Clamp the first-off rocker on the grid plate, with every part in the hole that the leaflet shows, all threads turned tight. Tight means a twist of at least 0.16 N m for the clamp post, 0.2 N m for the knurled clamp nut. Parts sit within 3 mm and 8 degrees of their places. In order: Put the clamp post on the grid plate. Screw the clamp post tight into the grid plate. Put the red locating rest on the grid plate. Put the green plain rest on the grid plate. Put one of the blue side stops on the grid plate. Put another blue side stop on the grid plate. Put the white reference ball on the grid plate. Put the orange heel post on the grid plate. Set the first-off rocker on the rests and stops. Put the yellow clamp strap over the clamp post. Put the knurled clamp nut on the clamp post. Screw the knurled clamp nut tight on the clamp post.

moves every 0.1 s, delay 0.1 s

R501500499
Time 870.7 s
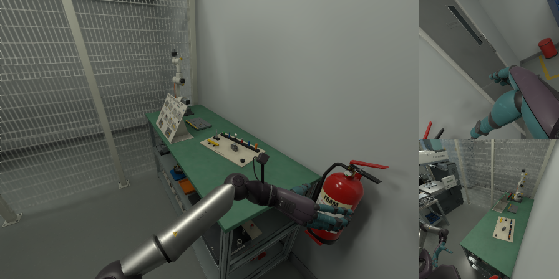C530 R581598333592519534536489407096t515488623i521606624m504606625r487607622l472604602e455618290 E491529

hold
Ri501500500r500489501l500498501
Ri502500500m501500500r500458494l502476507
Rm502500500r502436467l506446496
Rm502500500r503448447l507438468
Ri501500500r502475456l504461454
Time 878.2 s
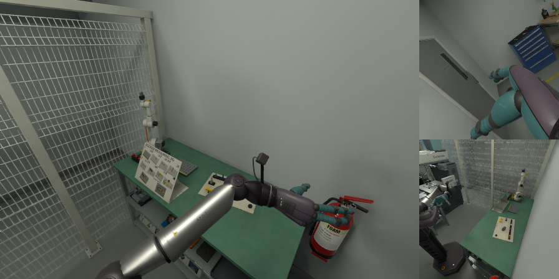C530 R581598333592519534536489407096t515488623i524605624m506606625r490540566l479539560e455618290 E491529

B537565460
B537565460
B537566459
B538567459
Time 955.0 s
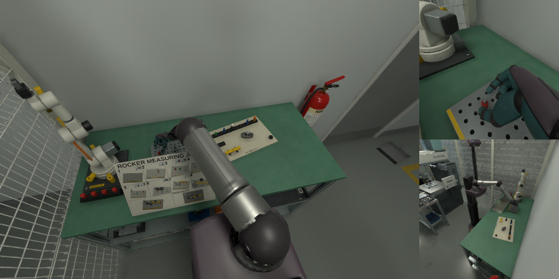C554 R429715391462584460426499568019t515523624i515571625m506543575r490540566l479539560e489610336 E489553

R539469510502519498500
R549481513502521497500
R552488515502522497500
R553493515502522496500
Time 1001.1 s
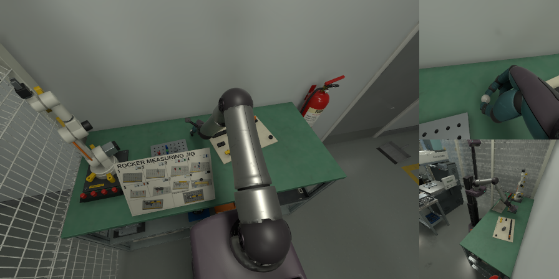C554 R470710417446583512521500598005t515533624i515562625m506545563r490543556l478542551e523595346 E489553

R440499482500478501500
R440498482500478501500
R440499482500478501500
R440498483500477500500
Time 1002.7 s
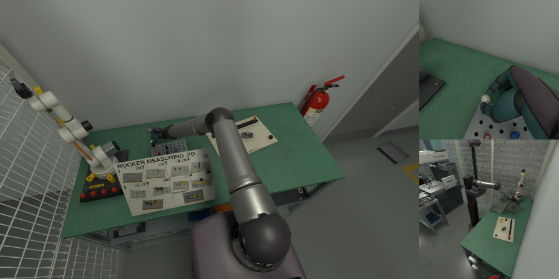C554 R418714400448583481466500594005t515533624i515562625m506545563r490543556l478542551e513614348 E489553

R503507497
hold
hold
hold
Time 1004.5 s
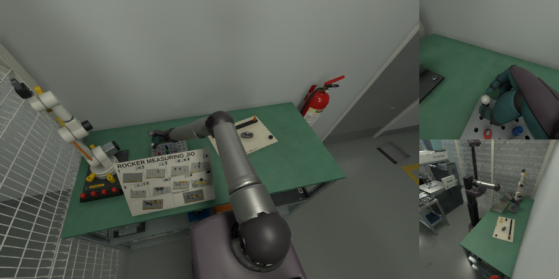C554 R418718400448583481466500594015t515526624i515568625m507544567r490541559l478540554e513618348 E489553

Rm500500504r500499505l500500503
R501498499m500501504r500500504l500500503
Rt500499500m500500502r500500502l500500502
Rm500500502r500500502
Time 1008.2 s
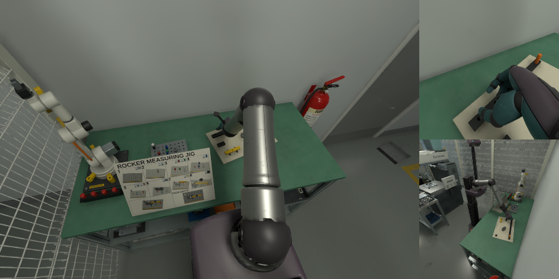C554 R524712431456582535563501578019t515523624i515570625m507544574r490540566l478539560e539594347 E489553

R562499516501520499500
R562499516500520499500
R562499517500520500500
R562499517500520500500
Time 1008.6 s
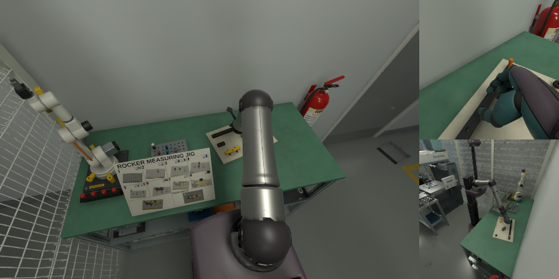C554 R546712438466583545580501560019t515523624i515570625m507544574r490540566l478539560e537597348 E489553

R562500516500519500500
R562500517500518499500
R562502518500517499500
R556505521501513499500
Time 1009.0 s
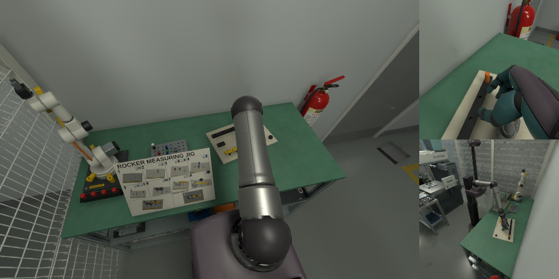C554 R569713444477583551591501541019t515523624i515570625m507544574r490540566l478539560e529607350 E489553

R548508523501508500500
R532512520501504500500
R518515515
R506511508
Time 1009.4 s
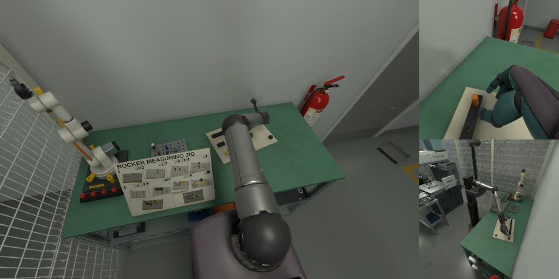C554 R582716452480582553594501534019t515523624i515570625m507544574r490540566l478539560e526628350 E489553

hold
hold
hold
hold
hold
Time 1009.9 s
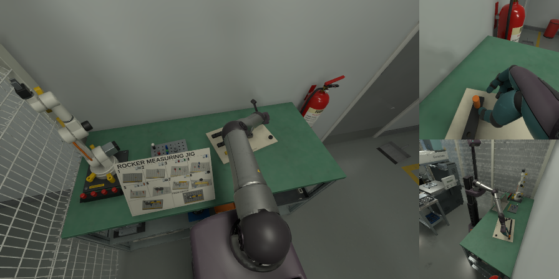C554 R582718453480582553594500534019t515523624i515570625m507544574r490540566l478539560e526632349 E489553

hold
R500500497
hold
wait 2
R499503503t500504500i500497500
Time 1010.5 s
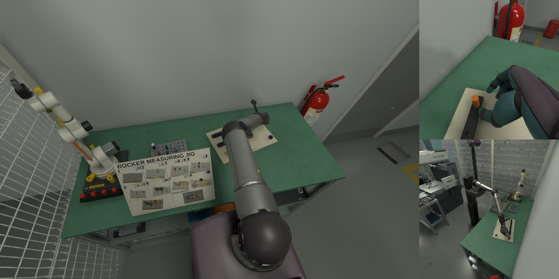C554 R582718453481582553594500534019t515523624i515570625m507544574r490540566l478539560e526632349 E489553

R497508508r500500499
R495514511r500499500
R494515512t500503500i500497500r500500499
R496513509t500503500i500496500r500500501
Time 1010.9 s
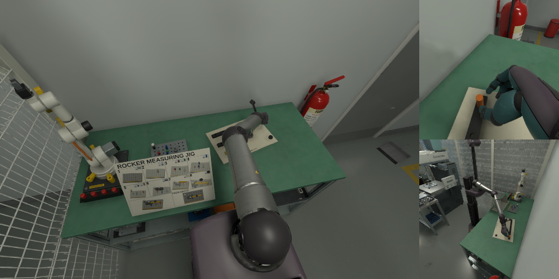C554 R581722457481582553594500534014t515527624i515567625m507544574r490540566l478539560e528642347 E489553

R497510505t500503500i500496500
R498506502t500503500i500496500
Rt500503500i500496500
Rt500503500i500496500
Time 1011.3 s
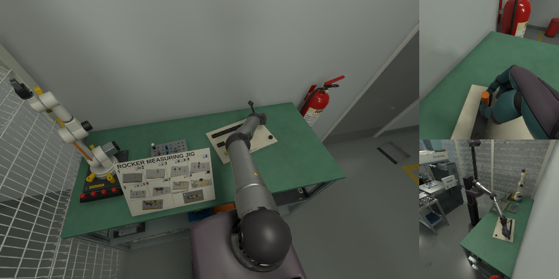C554 R580725458480582553594500534008t515530624i516563625m507544574r490540567l478539560e531647346 E489553

Rt499503500i500495500
Rt499498500i500495500
Rt500502499i500497499r500500499
Rt501507498i501494497m500500498r500500497l500500498
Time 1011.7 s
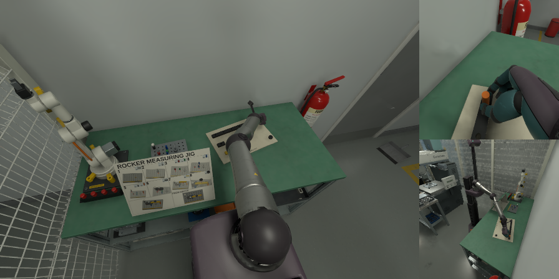C554 R580725459481582553594500534006t515530624i516558626m507544574r490540566l478539560e531647346 E489553

Rt502514496i502491496m500500497l501500497
Ri502490497r500500497
R500498498t501511497m500500497r500500497l501501497
Ri501490496m500500497r500500497
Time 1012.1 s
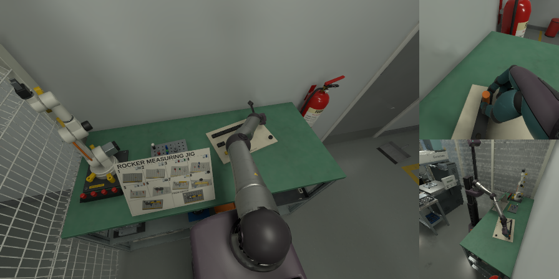C554 R580725458481582553594500534003t515534623i516559625m507544571r490540563l479539557e531647346 E489553

R500495498i501489496m500500497r500500497l501501498
R500491498m500500497r500500497l500500498
R498485498
R495480496500499499500t502510497m500500497r500501497l500500498
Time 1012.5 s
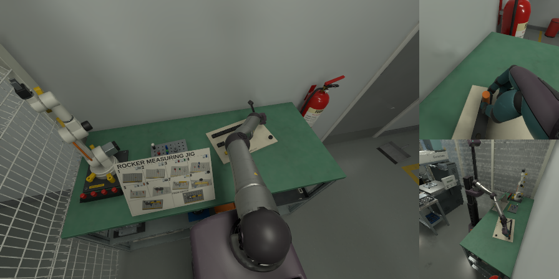C554 R580723458480582553594500534003t515533624i516558625m507544567r490540559l479540554e529644347 E489553

R486481491500497499500
R473486485500494500500m500500497l500501498
R465493479500491500500
R467498479499490500500m500501497r499501499
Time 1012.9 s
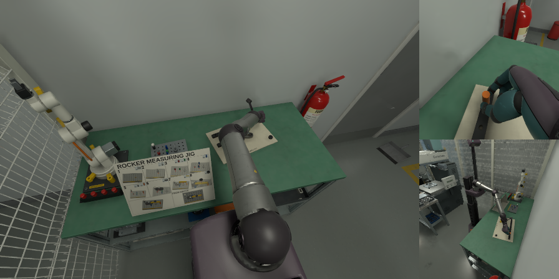C554 R573718455478582553592500539003t515533624i516558625m507544564r490541557l479541552e523630349 E489553

R472500482499489500500
R476499487499489500500
R477497490500488500500i502490497r500501499l500501499
R472497488500486500500
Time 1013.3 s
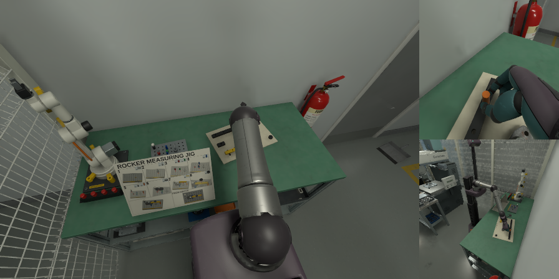C554 R563718449472583548586499551003t515533624i516558625m507545562r490542557l478541551e536613350 E489553

R466498484500482501500
R459498481500479501500
R457497480500477501500
R456498479500477501500
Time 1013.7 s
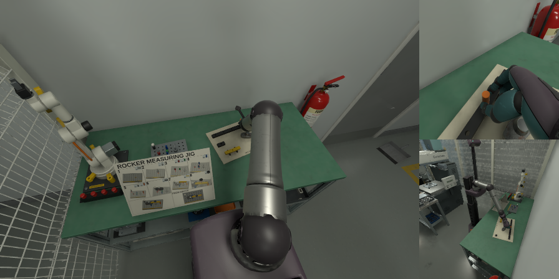C554 R550718443462583541573499569003t515533624i516558625m507545562r490542556l478542551e553606348 E489553

R457499479500477501500
R457499478500477501500
R457499478500477501500
R457500478500477501500
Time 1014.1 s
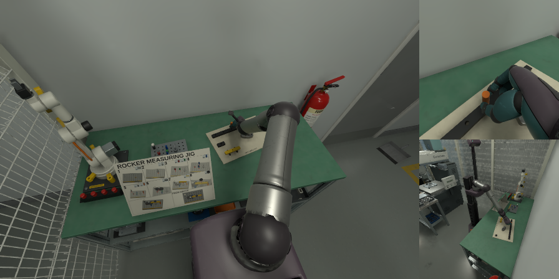C554 R534717436452583529551500586003t515533624i516558625m507545562r490542556l478542551e564606345 E489553

R457501478500477501500
R457501478500477501500
R457501478500478501500
R457501478500478501500
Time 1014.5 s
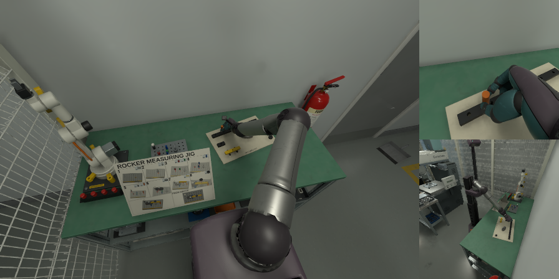C554 R519717428446583515526499597003t515533624i516558625m507545562r490542556l478542551e572610342 E489553

R456501477499478500500
R456500478499477500500
R456500478499477500500
R456500479500477501500
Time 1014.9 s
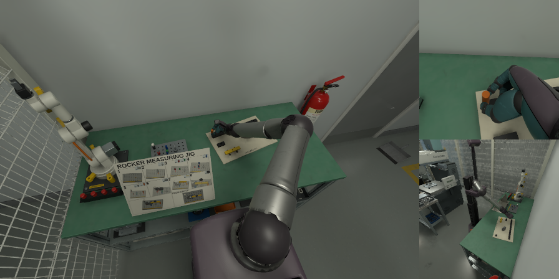C554 R503717420444583499499500600003t515533624i516558625m507545562r490542556l478542551e576617341 E489553

R456499479500478501500
R455499479500478501500
R455499478500478500500
R454500478500477500500
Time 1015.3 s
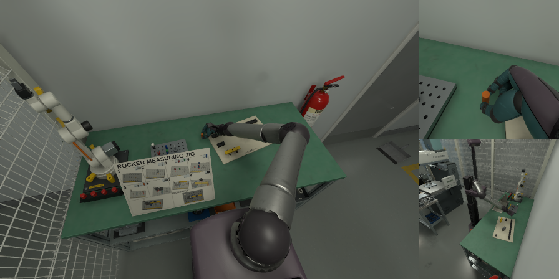C554 R488717412446583484472500596003t515533624i516558625m507545562r490542556l478542551e575626341 E489553

R453500478500478500500
R451501477500481501500
R450502475500485501500
R457504478500491500500t503510497i501490496r500501500
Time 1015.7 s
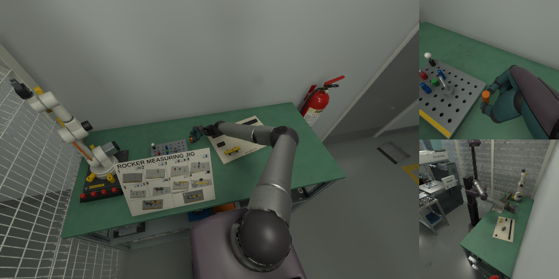C554 R471718404451582472450500587003t515533624i516558625m507545562r490542556l478542551e568633343 E489553

R469506483500495500500
R482505490
hold
hold
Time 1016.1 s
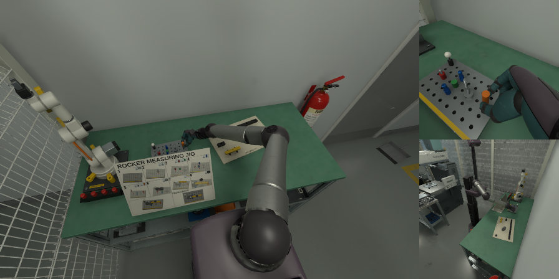C554 R463720400453583470446500584003t517533624i516558625m507545562r490543556l478542551e563633345 E489553

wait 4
R500499500
Rt500511497
hold
hold
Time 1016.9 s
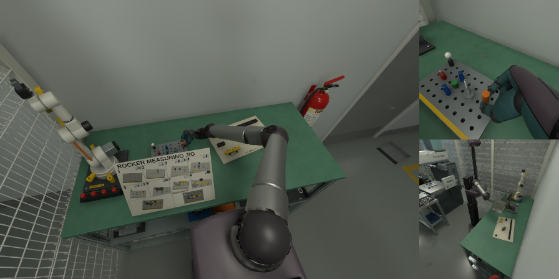C554 R463720400452582470447500585003t516533624i516558625m507545562r490543556l478542551e563634345 E489553

R501503499
R502507498
R502509498
R502508498
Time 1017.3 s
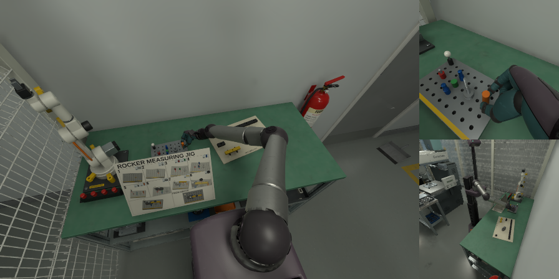C554 R463722400452582469447500585003t516534624i516558625m507545562r490543556l478542551e563635345 E489553

hold
hold
hold
R500504499
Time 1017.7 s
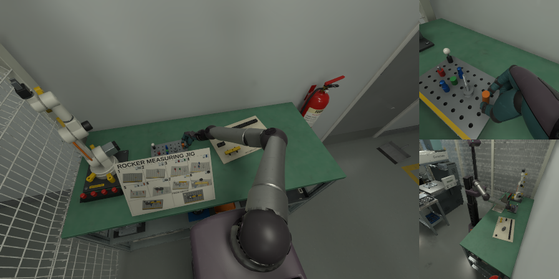C554 R463723400452582470447500585003t516534624i516558625m507545562r490543556l478542551e563637344 E489553

R500508499t500508498i501492498
Rt500503499i500497499
Rt500499500i500501500
R501500499t501497500i500503500
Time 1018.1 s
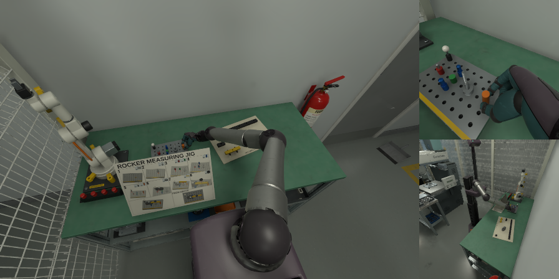C554 R463725400452582469447500585005t516533624i516559625m507545562r490543556l478542551e562638344 E489553

Rt501496500i500505500
Rt500496500
Ri499503500m500500502r500499502l500499501
Rt499498500i499502500m500497504r500500504l501498505
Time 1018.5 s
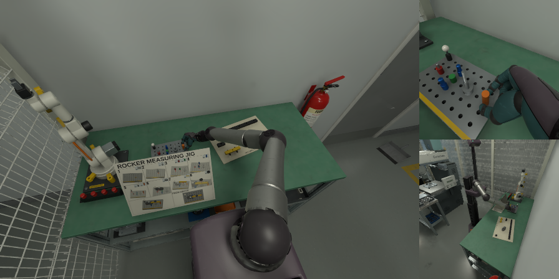C554 R463726400452582470447500585011t516528624i516564625m507545563r490543556l478542551e562639344 E489553

Ri499502500m500498507r500499504l500499504
Ri500502500m500497506r500498506l501498504
Rm499501507r500498505l500499504
Rm499501505r500500503l501499504
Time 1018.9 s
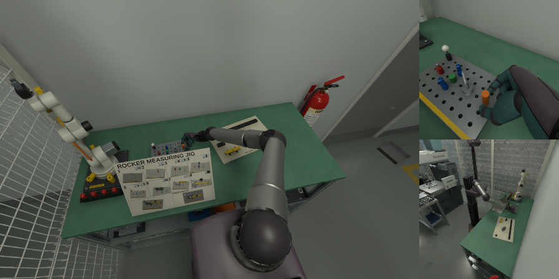C554 R463726400452582470447500585012t516528624i515567625m507542570r490541563l479539556e562639344 E489553

Rr500500502
Rr500500502
Rm500500501l500500501
Rr500499501
R500497499
R500487499
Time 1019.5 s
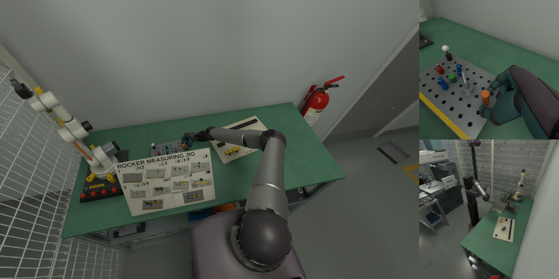C554 R463725400452582470447500585013t516527624i515567625m506543574r490540566l479539559e562638344 E489553

R500477499
R501470499
R501471499
R501479499
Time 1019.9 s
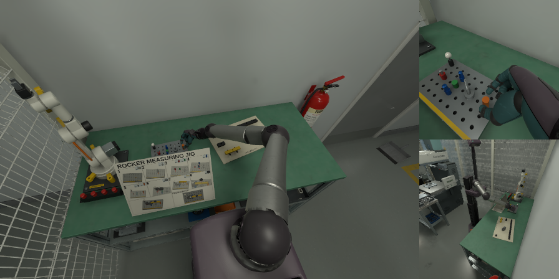C554 R463717400452583470447500585013t516527624i515567625m506543574r490540566l479539559e564631345 E489553

hold
hold
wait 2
Rt499495502i500505502m500500505
Rt499484503i501517503m499505523
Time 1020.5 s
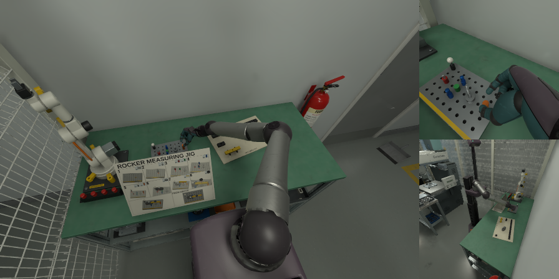C554 R463714400452582470447500585013t515527624i515567625m506543574r490540566l479539559e564628345 E489553

Rt499471501i504529501m498528544
Rt500467497i508531497m498552544
Rt501475496i506522496m501552527
Ri505511497m502538508
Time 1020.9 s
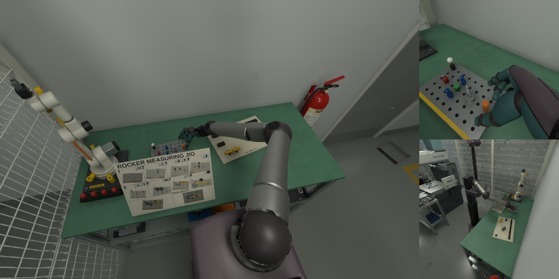C554 R463714400452582470447500585077t514496625i521599626m504579623r490540566l479539559e564628345 E489553

Rm502518500
hold
hold
Rm500501500
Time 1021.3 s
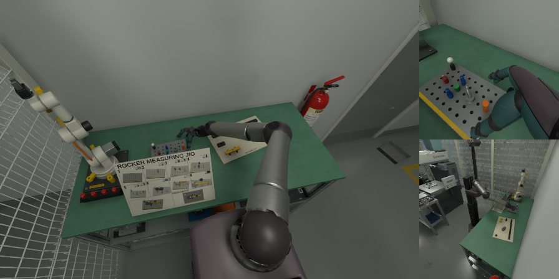C554 R463714400452582470447500585096t515488623i524604625m506606625r490540566l479539559e564628345 E489553

R504499500500501500500t500515501i500491500m500490500
R515499503501503499500t500518501i500488500m500487500
R526498505501507498500t500516501i500488500m500487500
R535498507502513497500t499514500i500489500m500487500
R537497507502518496500t499513500i500487500m500488500
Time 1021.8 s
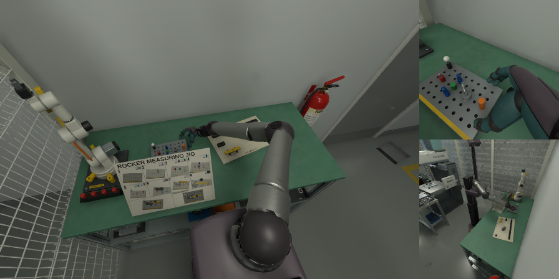C554 R469714401452583473451500587072t516505624i524592625m506592625r490540566l479539559e568624344 E489553

R537498506502521494500t500506500i500488500m500488500
R535498506502522494500t500504500i500495500m500495500
R533498506502523493500t500502500i500496500m500495500
R533497506502523493500t500501500i500499500m500499500
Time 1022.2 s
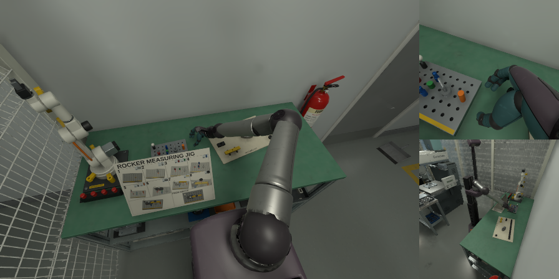C554 R481714404452587487474501597050t515514624i524580625m506580625r490540566l479539559e562606345 E489553

R532496507501523493500t501505500i500496500m500497500r500500499l500500499
R533497507501523493500t500501500i500499500m500499500r500501500l501500500
R532497507500523493500t500505500i500497500m500497500r500500499l500500499
R532498507500523492500t500499500i500501500m500499500r500500501l500500501
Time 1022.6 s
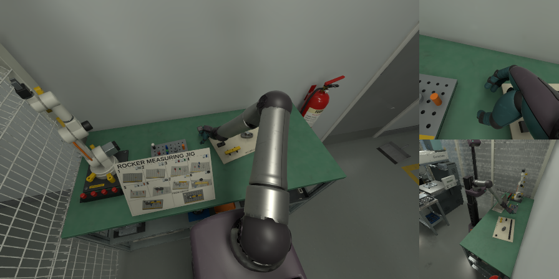C554 R493714407457590500502500600044t515518624i524577625m506578625r490540565l479539559e546591345 E489553

R532498507499523493500i500501500
R531498507498523493500i500501500
R531498506498523493500
R531498507497522493500
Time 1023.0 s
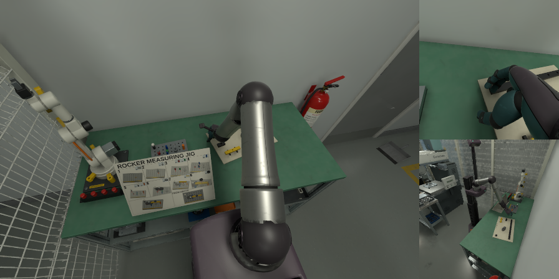C554 R505713411466594510529501596045t515517624i524577625m506577625r490540566l478539560e528585344 E489553

R531498506497522493500
R531498507497523493500
R531499507496523494500
R530499507496523494500
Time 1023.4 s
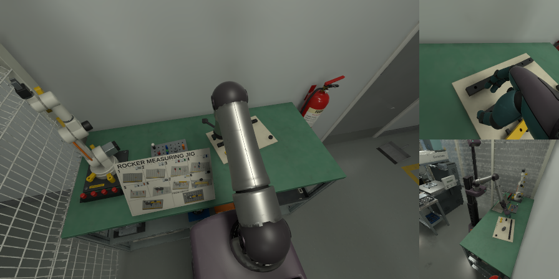C554 R517713413477596514554500584045t515517624i524577625m506577625r490540566l478539560e507587340 E489553

R530498508495523495500
R528497509496522495500e417570469
R527495510496522495500
R528496509495522495500
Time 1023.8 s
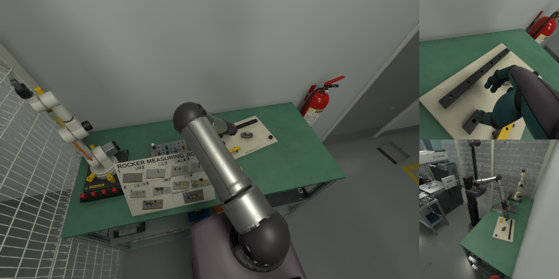C554 R528712417486598514575501566045t515517624i524577625m506577625r490540566l478539560e481606331 E489553

R530498508494523495500
R532499508494523496500
R533499508494523497500
R534499508494523497500
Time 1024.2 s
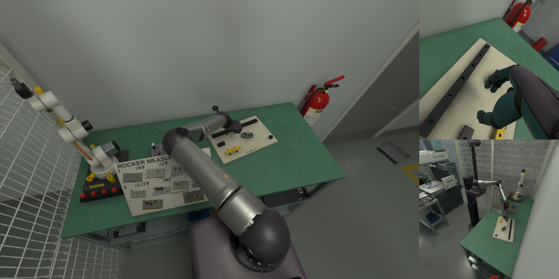C554 R539712420495599510590500543045t515517624i524577625m506577625r490540566l478539560e480624331 E489553

R534499508494523498500
R536500509494522498500
R542500511494520499500
R544502511495516499500
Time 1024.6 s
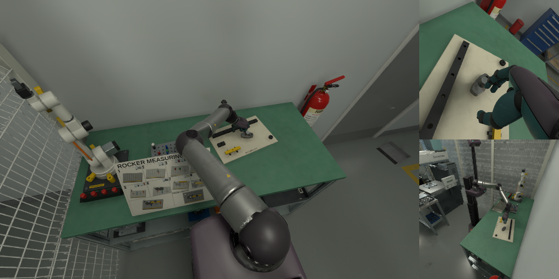C554 R551711423499600504599500517045t515517624i524577625m506577625r490540566l478539560e492631338 E489553

R539504509
R527506505499504500500
R514504502
hold
